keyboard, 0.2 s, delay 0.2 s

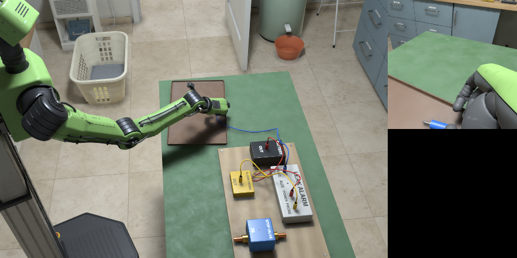R 48 1305 1369, -8 88 47, 99 0 17, 11, tips 18 29 106, 18 65 108, 7 44 75, -10 40 66. Base. Camera 1336, -2 72 70, 100 3 0

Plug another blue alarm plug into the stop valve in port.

> a1 f6 w3
